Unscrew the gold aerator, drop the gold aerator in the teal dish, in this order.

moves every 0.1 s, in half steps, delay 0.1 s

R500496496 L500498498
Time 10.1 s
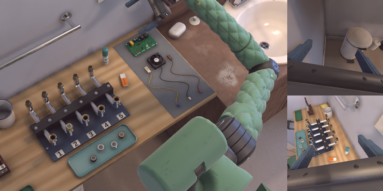C559 R512824524421555474461486591110e644876506 L418950347456553572588508548110e560928264

R495498493500502498500
R490502483498506496500
R476508467497516488500
R461514446494524483500
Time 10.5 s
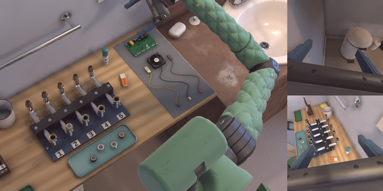C559 R511825522421556476463488592110e644875506 L418950347456553572588508548110e560928264

R454518435491528479500
R451522431491530477500e479462529
R452522433491530477500e458472533
R452522435491530477492e440480537
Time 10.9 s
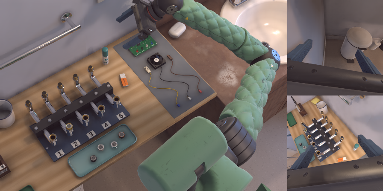C559 R501830509427568488482498598110e643866511 L418950347456553572588508548110e560928264

R454522435491530477500e422492538
R454522433491530477488
R453524431489530477500
R453524431489532477489
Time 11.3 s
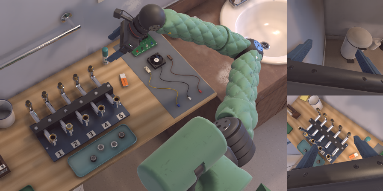C559 R491835496438579498505507600091e627864519 L418950347456553572588508548110e560929264

R455526431491532477500
R456524433491530477489e392484525
R455526431491530477500e403456528
R458526433491528477488e413442527
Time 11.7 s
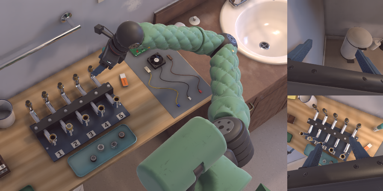C559 R481841483453588504529511595069e602864525 L418950347456553572588508548110e560928264

R458530433489528477500e410442521
R458530433489530477489e407440517
R457534431491532477500e407440515
R458534433491530477494e408440509
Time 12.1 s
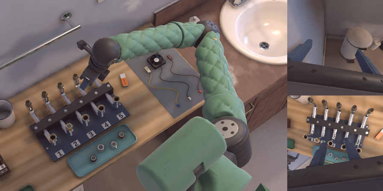C559 R472848469469595506550510586046e583852530 L418950347456553572588508548110e561928264

R460536434489530477500e414442504
R462540434489530477500e415442500
R464546438489530477500e421446495
R467550442489530477500e427450493
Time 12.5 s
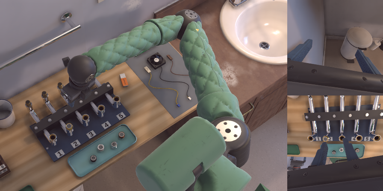C559 R463857456487599505569506572040e564839531 L418950347456553572588508548110e561928264

R472554451492526481500e436468490
R480550466495516489500
R487542479497508494500
R497530488
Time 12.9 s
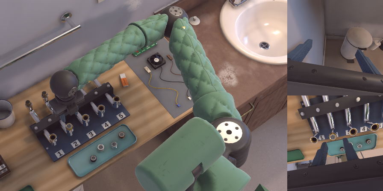C559 R458869447500600500580500559040e551833529 L418950347456553572588508548110e561928264

R499516494
hold
hold
hold
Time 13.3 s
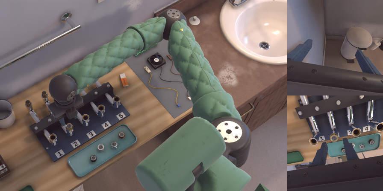C559 R457872446500600500581500559040e549836529 L418950347456553572588508548110e561928264

hold
hold
R502494498
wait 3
R499516494500500500495
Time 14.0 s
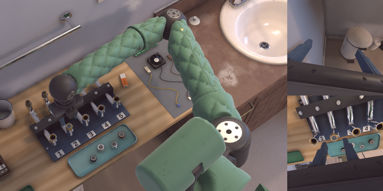C559 R457872446500600500581500559040e550835529 L418950347456553572588508548110e561928264

R499536490
R499544492
R500542496
R500530498
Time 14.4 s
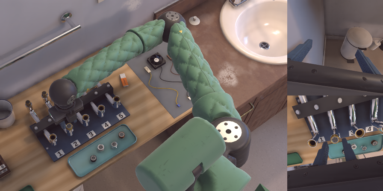C559 R457878445500600500581500559035e549839528 L418950347456553572588508548110e561928264

R502518498
R502506498
hold
hold
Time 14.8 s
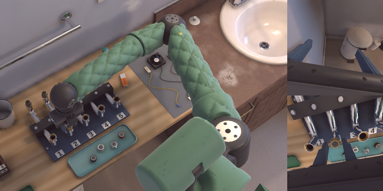C559 R457883445500600500581500559035e550842528 L418950347456553572588508548110e561928264

R500498498500500500466
hold
R502498498
hold
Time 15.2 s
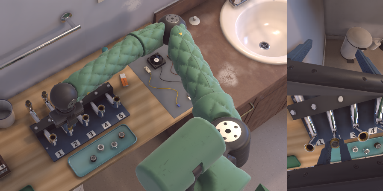C559 R457883445500600500581500559021e550842528 L418950347456553572588508548110e561928264

R500498498500476500500
R500498498500432500500
R500496498500398500500e498482502
R500496498500388500500
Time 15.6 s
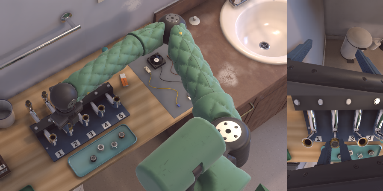C559 R457883445500600500559500581021e550841528 L418950347456553572588508548110e561928264

R500496496500386500500
R500496496500386500500
R500496496500386500500e498484502
R500496496500386500500
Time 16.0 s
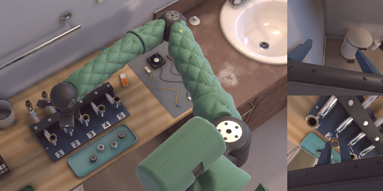C559 R457883445500600500481500598021e550838528 L418950347456553572588508548110e561928264

R500496496500388500500
R500496496500386500500
R500494496500388500500e498482502
R500494496500386500500
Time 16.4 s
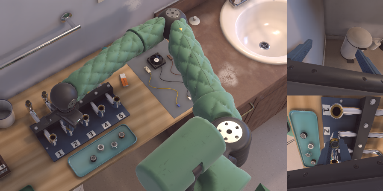C559 R457883445500600500415500553021e550835529 L418950347456553572588508548110e561928264

R502494496500386500500
R502494496500388500500
R501494494500390500500
R501494494500388500500e496482500
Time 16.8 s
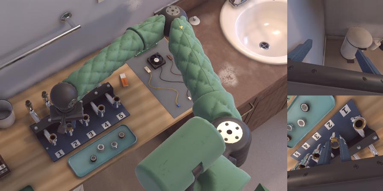C559 R457883445500600500403500474021e550832529 L418950347456553572588508548110e561928264

R501494494500388500500
R502494496500386500500
R502494496500388498500
R502494496500386498500
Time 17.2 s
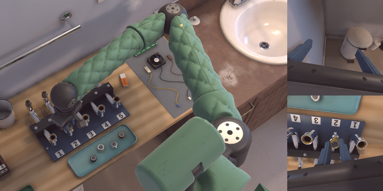C559 R457883445499600500452500412021e550829530 L418950347456553572588508548110e561929264

R502492496500386500500
R502492496500388500500e498486500
R502492496500414500500
R502492496500454500500
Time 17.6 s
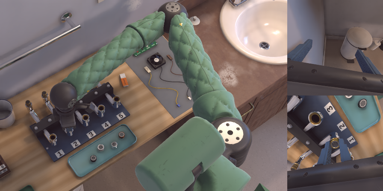C559 R457883445500600500530500405021e549827530 L418949347456553572588508548110e561928264

hold
hold
hold
R502494496500502500515
R502496496500506500513
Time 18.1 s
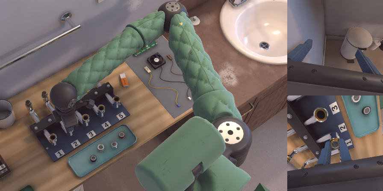C559 R457883445500600500541500409021e549826530 L418950347456553572588508548110e561928264

R502496496500528500500
R502498498500556500500
R502500500500584500500
R500500500500600500500e500508500
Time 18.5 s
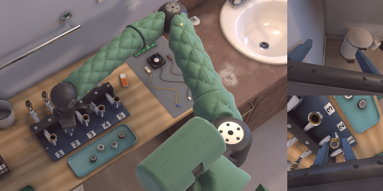C559 R457883445500600500515500401034e549827530 L418950347456553572588508548110e561928264

R500498498500608500500
R500496498500606500500
R502496498500608500500
R502498498500608500500
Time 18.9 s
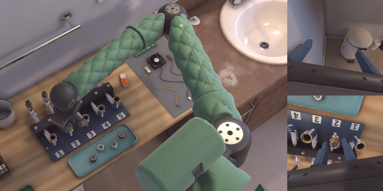C559 R457883445500600500442500419034e549828529 L418950347456553572588508548110e561929264

R502498498500608500500
R500498498500610500500e502510500
R500498498500610500500
R502498498500608500500
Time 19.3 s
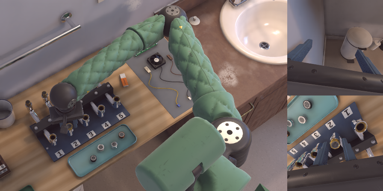C559 R457883445500600500401500485034e550831529 L418949347456553572588508548110e561928264

R502500498500606502500
R500496498500608502500
R502496498500610500500e500512498
R502498498500608500500
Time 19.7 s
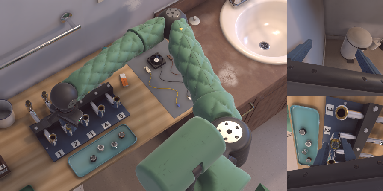C559 R457883445500600500419500559034e550834529 L418950347456553572588508548110e561928264

R500498498500606500500
R500498498500606500500
R502498498500610500500e500512498
R502498498500608500500
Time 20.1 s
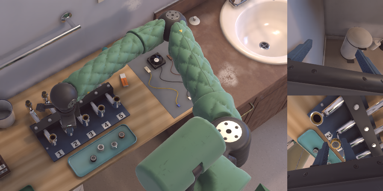C559 R457883445500600500484500599034e550837528 L418950347456553572588508548110e561928264

R502496500500608500500
R502498498500608498500
R500498498500608498500
R500498498502606500500e498510498
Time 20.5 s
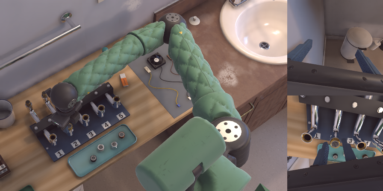C559 R457883445500600499559500581034e550840528 L418950347456553572588508548110e561928264

R502498498502608500500
R502496498500600500500
R500498498500564500500
hold
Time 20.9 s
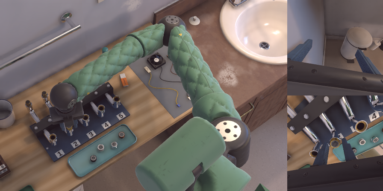C559 R457883445500600500598500520034e550843527 L418950347456553572588508548110e561928264

R502498498500504500500
hold
hold
R500496498500500500466
hold
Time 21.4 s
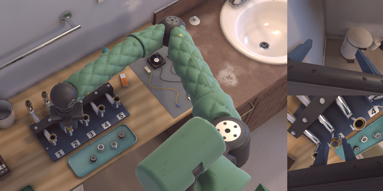C559 R457883445500600500599500516034e550844527 L418950347456553572588508548110e561928264

hold
hold
hold
hold
R500498498500492500500
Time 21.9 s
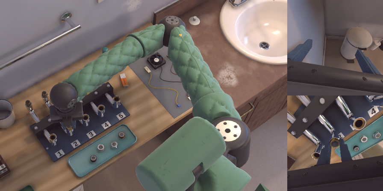C559 R457883445500600500599500516022e550844527 L418950347456553572588508548110e561928264

R500498498500454500500
R500498498500412500500
R500498498500390500500
R500498498500386502500e500478504
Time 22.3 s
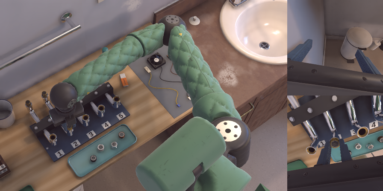C559 R457883445500600500584500555022e550843527 L418950347456553572588508548110e561928264

R500498498500384502500
R500498498500384500500
R500496496500384500500
R500496496500384502500
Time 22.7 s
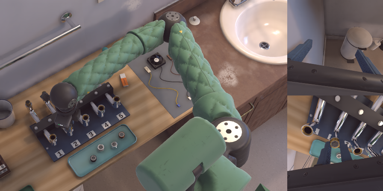C559 R457883445501600500516500599022e550839528 L418950347456553572588508548110e561928264

R500496496500384502500
R500496496500384500500e498482502
R499496494500384500500
R499496494500384500500
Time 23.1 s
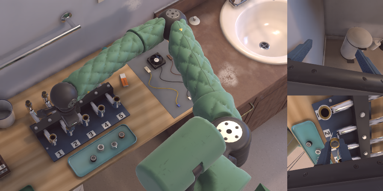C559 R457883446500600500438500578022e550835529 L418950347456553572588508548110e561928264

R499496494500386500500
R499496494498386500500
R501496494498386500500e500482502
R501494494500384500500
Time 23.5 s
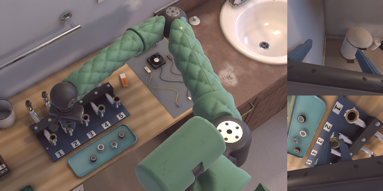C559 R457883446500600500400500507022e550833529 L418950347456553572588508548110e561928264

R501494494500386500500
R501494494498384500500
R501494494498386500500
R503494494500386500500
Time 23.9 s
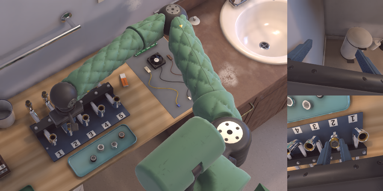C559 R457883445500600500428500431022e550830529 L418950347456553572588508548110e561928264

R503494494500386500500
R503494496500384498500e496482500
R503494496500386498500
R503494496500392500500
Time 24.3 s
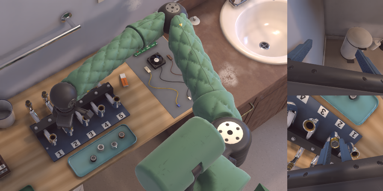C559 R457883445500600500502500400022e549827530 L418950347456553572588508548110e561928264

R503494496500432500500
R504494498500472498500
hold
hold
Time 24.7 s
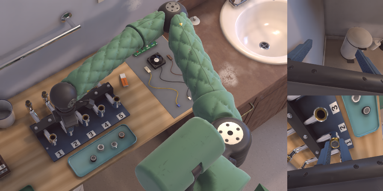C559 R457883445500600500542500409022e549826530 L418950347456553572588508548110e561929264

R504494498500502500514
R504496498500506500512
R504498498500528500500
R502498498500556498500
R500500498500582498500
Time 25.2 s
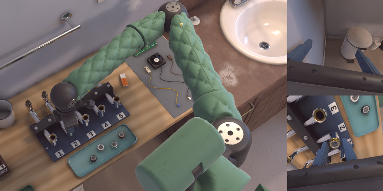C559 R457882445500600500535500406034e550827530 L418950347456553572588508548110e561929264

R500500498500600500500e498506498
R500498498500608500500
R502496498500608500500
R502498498500610500500
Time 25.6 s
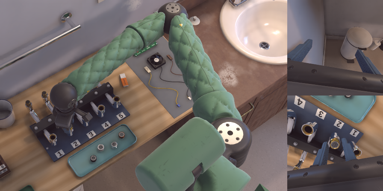C559 R457883445500600500469500405034e549828530 L418950347456553572588508548110e561929264

R502498498500610500500
R500498498500610500500
R500498498500610500500
R502498498500608500500e500506498
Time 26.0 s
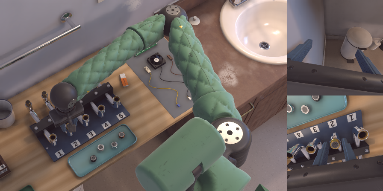C559 R457883445500600500410500456034e550831529 L418950347456553572588508548110e561929264

R502496498500606500500
R502496498500606500500
R502498498500608500500
R500498500502610500500
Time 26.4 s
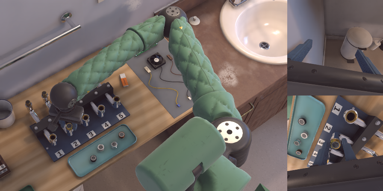C559 R457883445500600499405500532034e550833529 L418950347456553572588508548110e561928264

R500498500502610500500
R500498498500608500500
R502498498500606500500e500510498
R502498498500610500500
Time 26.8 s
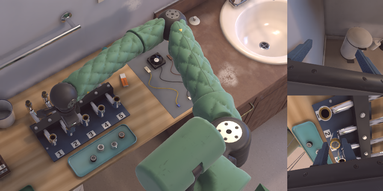C559 R457883445500600500455500590034e550836529 L418950347456553572588508548110e561928264

R502496498500608500500
R502498498500608500500
R500498498502608500500
R500498498502610500500
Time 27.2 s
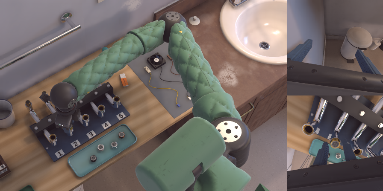C559 R457883445500600500523500597034e550839528 L418950347456553572588508548110e561928264

R500496498500608500500e500512498
R502498498500608500500
R502498498500600500500
R502498498500564500500
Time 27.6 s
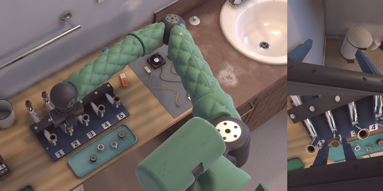C559 R457883445500600500590500543034e550842528 L418950347456553572588508548110e561928264

R500496498500526500500
hold
R502498498
hold
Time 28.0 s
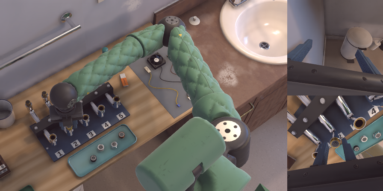C559 R457883445500600500599500516034e550844527 L418950347456553572588508548110e561928264

hold
R500498498500500500466
hold
hold
hold
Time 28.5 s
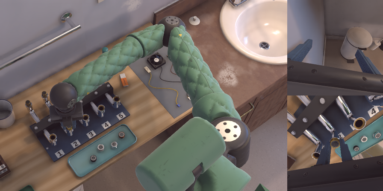C559 R457883445500600500599500516023e550844527 L418950347456553572588508548110e561928264

R502498498500476500500
R502498498500432500500
R500498498500398500500
R500496498500386500500e498478504
